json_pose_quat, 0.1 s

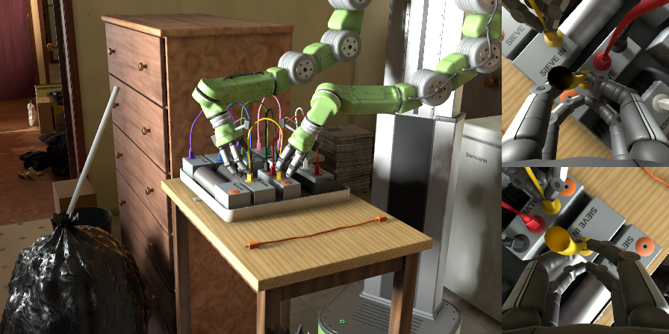R 491 -320 110, -8 46 -88, 98 18 1, 1, tips 19 -9 146, 18 9 146, -18 5 146, -18 -5 146. L 416 -223 110, 9 -46 -88, -98 -18 -1, 1, tips 19 7 147, 18 -10 147, -18 -6 146, -18 4 145. Base. Camera 1769 576 636, -78 -54 -31, -57 82 0
{"right": {"position": [0.491, -0.320, 0.110], "rotation": [0.182, -0.622, -0.745, -0.157], "gripper": 0.001, "thumb": [0.019, -0.009, 0.146], "index": [0.018, 0.009, 0.146], "middle": [-0.018, 0.005, 0.146], "ring": [-0.018, -0.005, 0.146]}, "left": {"position": [0.416, -0.223, 0.110], "rotation": [0.150, 0.743, -0.624, 0.189], "gripper": 0.001, "thumb": [0.019, 0.007, 0.147], "index": [0.018, -0.010, 0.147], "middle": [-0.018, -0.006, 0.146], "ring": [-0.018, 0.004, 0.145]}, "base": [0.000, 0.000, 0.000]}

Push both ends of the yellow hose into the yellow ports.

{"right": {"position": [0.491, -0.321, 0.112], "rotation": [0.183, -0.622, -0.745, -0.157], "gripper": 0.000, "thumb": [0.019, -0.007, 0.144], "index": [0.018, 0.004, 0.143], "middle": [-0.018, 0.003, 0.144], "ring": [-0.018, -0.003, 0.144]}, "left": {"position": [0.415, -0.223, 0.112], "rotation": [0.150, 0.743, -0.624, 0.191], "gripper": 0.000, "thumb": [0.019, 0.006, 0.144], "index": [0.018, -0.004, 0.143], "middle": [-0.018, -0.005, 0.144], "ring": [-0.018, 0.004, 0.143]}}
